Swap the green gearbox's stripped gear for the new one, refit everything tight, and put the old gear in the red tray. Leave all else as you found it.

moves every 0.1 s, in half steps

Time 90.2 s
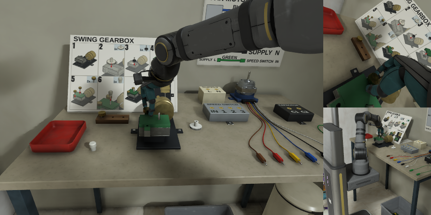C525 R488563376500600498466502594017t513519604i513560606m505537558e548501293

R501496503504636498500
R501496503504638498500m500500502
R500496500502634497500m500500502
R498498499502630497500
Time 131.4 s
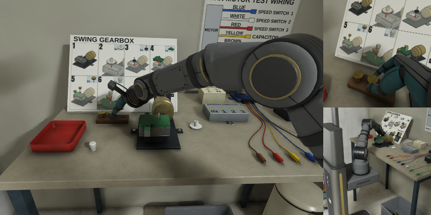C525 R457576395438579501499497600011t514522604i513553605m505538553e538516313

hold
Rt501507498i501493498
R502498501t499500500i500499500
Rt500499500i500501500
R502496501t500498500i500502500
Rt500498500i500502500
R502494501t500497500i500503500
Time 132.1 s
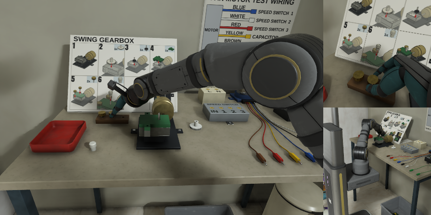C525 R456576395438579501499497600015t513519604i513556606m505538553e538516313

R504490501t500492500i500509500m500499504
R507484500t500487500i500514500m500499506
R512478501t499484500i500518500m500499507
R516474499t499484500i500516500m500500505
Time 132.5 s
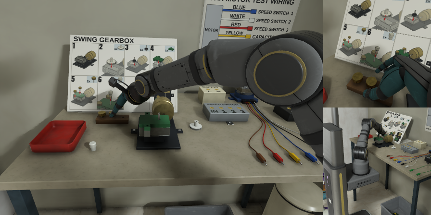C525 R457574395438579501499497600032t513508604i513569606m505536558e539515313

R525466493t500491500m500500504
R537460482t500496500
R556450468500498500500
R575448455501498498500
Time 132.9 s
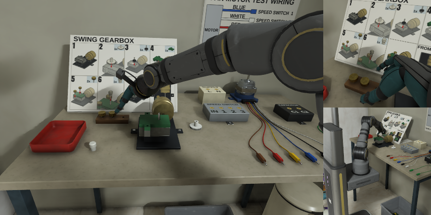C525 R463568392438579501498497600046t513499605i513579606m505536562e544509310

R588450444
R595454437499498497500
R598462432498496496500
R601470432
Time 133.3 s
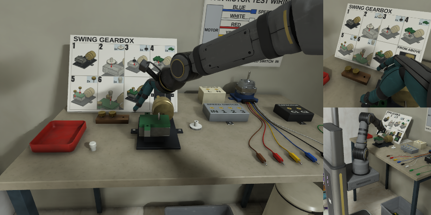C525 R481559380439579501497496600046t513499605i513579606m505536562e558498298

R598484432501496496500
R592496435
R575506448
R555510463
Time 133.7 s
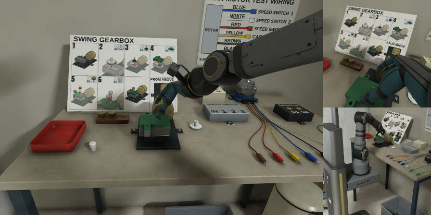C525 R496558369440580501496495600046t513499605i513579606m505536562e570494285

R533510481
hold
R504502501498500499500
R502500501
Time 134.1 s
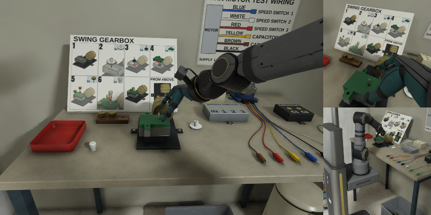C525 R499559367441580501496496600046t513499605i513579606m505536562e572494282

hold
hold
R494510501
R486520500
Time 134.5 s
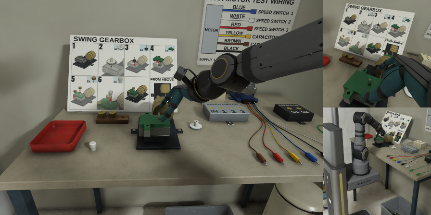C525 R498560367441581500496496600046t513499605i513579606m505536562e572494282

R480528501
R480528501
R483524500
R484522501
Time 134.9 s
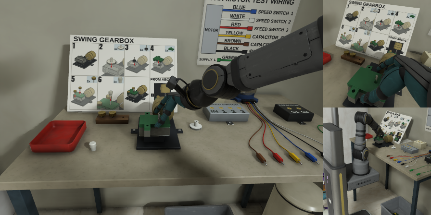C525 R495565367441581500496496600046t513499605i513579606m505536562e569494285

R490514500
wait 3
Rt500502500i500499500
Rt500505500i500497500
hold
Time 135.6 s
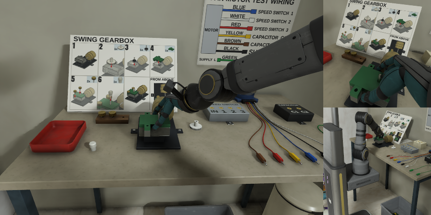C525 R494566367441581500496496600042t513502605i513577606m505536562e568494287

Rt500504500i500497500
Rt500504500i500497500
Rt500504500
Ri500497500
Rt500503500
Rt500503500i500497500
Rt500502500i500499500
Rt500508500i500492500m500500498
Rt501515499i501486499m500500497
R502498501t501516499i501485499
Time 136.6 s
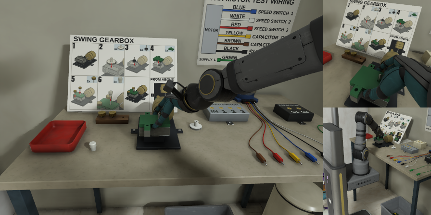C525 R494566367441581500496496600033t513508605i513572606m505536560e568494287

R502492501t501517498i501484499m500500497
R502484501t501517498i501484499m500500497
R502474501
R502466501m500500497
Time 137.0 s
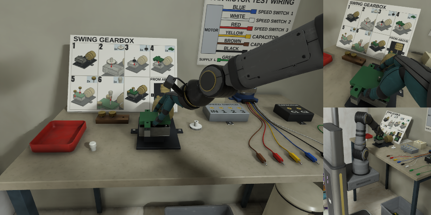C525 R494563367441581500496496600033t513509605i513572606m505536557e569494286

R501460503
R499458502
R481462504m500500498
R457476506
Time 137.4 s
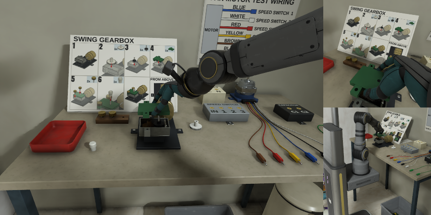C525 R492556367441581500496496600033t513509605i513572606m505536554e570494284

R424504511
R403530513
R390552514i501483498m500501499
R390566514
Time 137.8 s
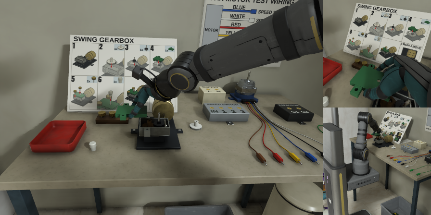C525 R475562370441581500496497600033t513509605i512572606m505537553e562496294

R394574512
R403574510
R423562510
R445546508
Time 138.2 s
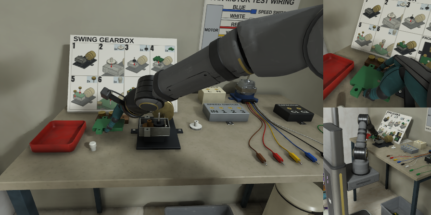C525 R458574372441581500495497600033t513509605i512572605m505537553e546504301

R471526504
hold
hold
hold
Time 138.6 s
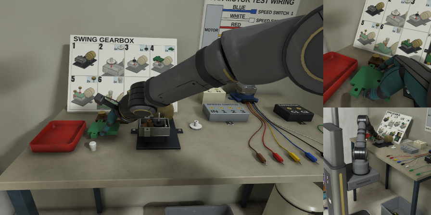C525 R456577372441581500495496600033t513509605i512572605m505537553e542506301

R503510502499498502500
R502522501
R502526501499496502500
R500520500499498502500
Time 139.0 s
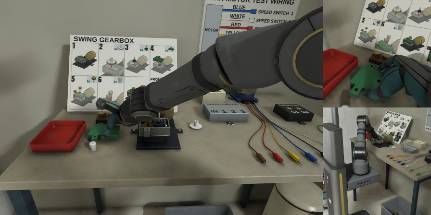C525 R456580372440580499494497600033t513509605i512572605m505537553e540507301

R503510502
hold
R502500501
Rt500517498
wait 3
Rt500509499i501492500
R502498501t501500500i500499500
Rt500499500i500501500
R502496501t500498500i500501500
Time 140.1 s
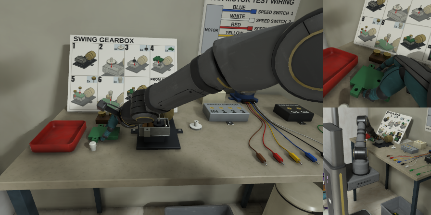C525 R456581372440580499494497600036t513507605i512573605m505537553e539508301

Rt500498500i500502500
R503494499t500498500i500503500
R507486500t500494500i500506500m500499504
R512478501i500504500m500499506
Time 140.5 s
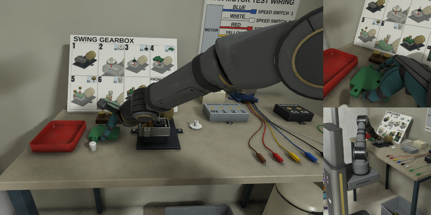C525 R456580372440580499494497600042t513503605i512578605m505537555e540507301

R516470501m500499506
R519464501m500500505
R526460498500504500500m500500504
R536456498500508500500
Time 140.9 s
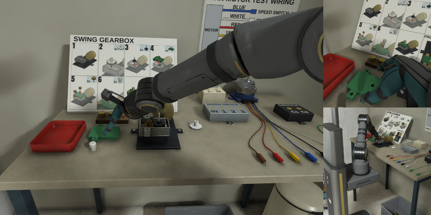C525 R460574372440580500495497600045t513500605i512579605m505536561e545504302

R556454493499514502500
R579450492501518503500
R597454487501520503500
R604460484501520503500
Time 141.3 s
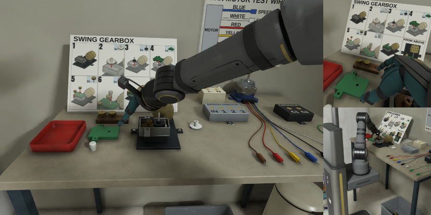C525 R473565370439579506506497600045t513500605i512579605m505536562e554499294

R609468483499522502500
R612474483499522502500m500500501
R609480483500522500500
R602488486500520500500
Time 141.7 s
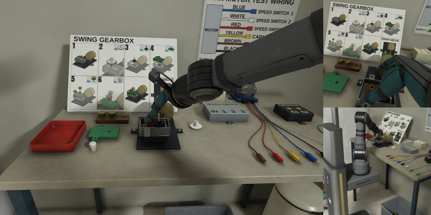C525 R492560367439578515519497598045t513500605i512579605m505536563e568494286

R583494489500516500500
R559498492500512500500
R534500497
hold
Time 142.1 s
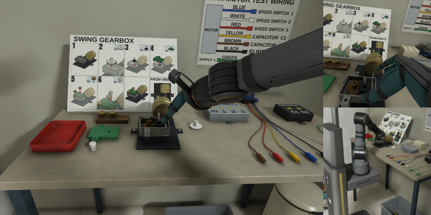C525 R502560366440578519526496597045t513500605i512579605m505536563e576494280

R504500501
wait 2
R497502501t500505500i501495500
R493506503t500510500i501489500
R489512505t500511500i500488500
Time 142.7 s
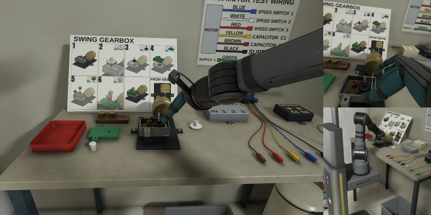C525 R502560366440578519526496597039t513504605i513574605m505536563e576494281

R487516505t500510500i500488500
R484516506t500509500i500488500
R484516506t500508500i500495500
R485514507t500508500i500495500
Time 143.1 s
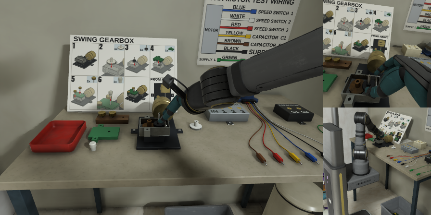C525 R499563367440578519526496597022t513514605i513561605m505536563e572494283

R489512505t500500499i500496499
R492508504t501505499i501489498m500500498
R495506504t500503500i500498500m500501500
Rt500505500i500498500m500500499
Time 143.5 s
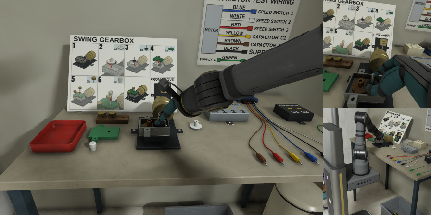C525 R497565367440578519526496597012t513520604i514553604m505536562e570494284

R502504501t499500500i499504501m500500501
R502504501t500502500i500499500
R502506501t499500500i500502500
Ri500501500
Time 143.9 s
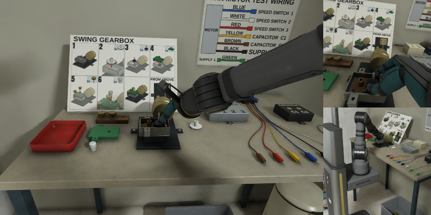C525 R497566367440578519526496597011t513522604i513555605m505536562e569494285

R502504501
R502504501
hold
R502502501
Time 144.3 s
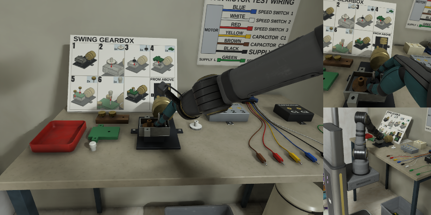C525 R497567367440578519526496597012t512522604i513556605m505536562e569494285

Rt501500500
hold
hold
hold
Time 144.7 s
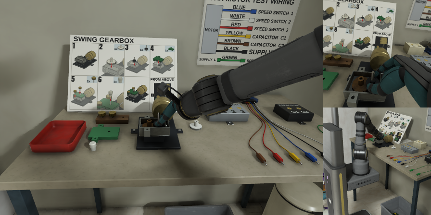C525 R497567367440578519526496597012t513522604i513556605m505536562e569494285

hold
Rt500502500i500498500
Rt500504500i500496500
hold
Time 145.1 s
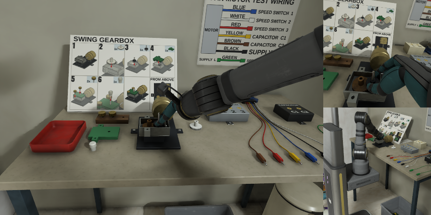C525 R497567367440578519526496597011t513523604i513556605m505536562e569494285

Rt500504500i500496500
Rt499504500i500496500
Rt499502499i500497499
Rt500506498i501493498m500500498
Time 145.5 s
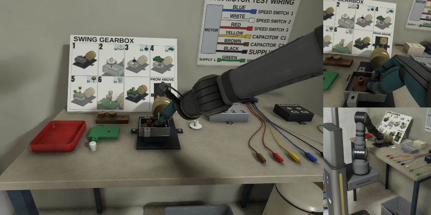C525 R497567367440578519526496597007t513525605i513553606m505536562e569494285

Rt500511496i501489496m500500497
Ri502489496
Rt500507498i501493498m500500497
R502498501t500505499i501495499m500500497
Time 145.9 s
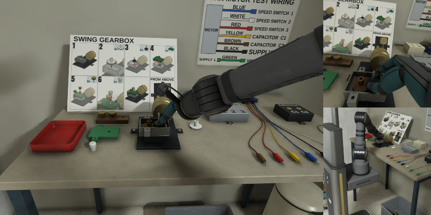C525 R497567367440578519526496597008t513525604i513553605m506537559e569494285

hold
R502496501m500500497
hold
R502496501
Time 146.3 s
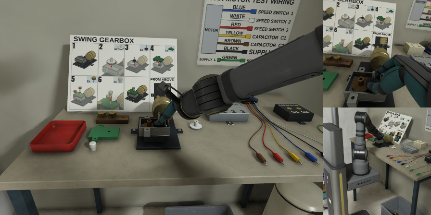C525 R497567367440578519526497597008t513525604i513553606m506537556e569494285

R502490501
R502484501
R502474501
R502468501
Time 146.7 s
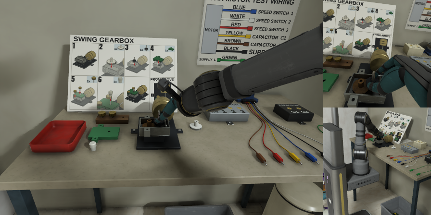C525 R497564367440578519526496597008t513525604i513553606m506537556e570494284

R502462501
R499460502
R489460512
R477468523
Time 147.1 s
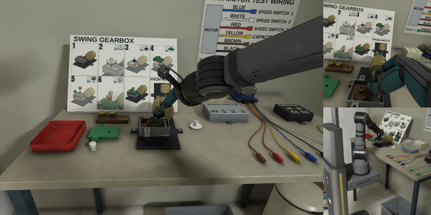C525 R497558368440578519526496597008t513525604i513553606m506537556e572494283

R456482542500498500500
R440498555500496500500t500506498i501494498m500501499
R429516567
R424528571502496501500t500507498i501493498
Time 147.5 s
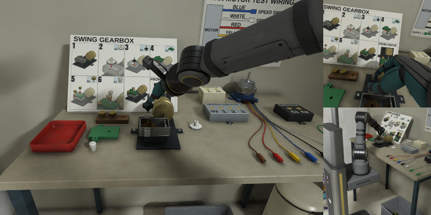C525 R488556375441578518525497597008t513525604i513553605m506537555e562496290

R424538571501496503500t501509498i501491497m500500499
R425542570501494503500t501510497i501490497m500500498
R430546566t501512497i501489496
R439544560502496501500t501513496i502488496
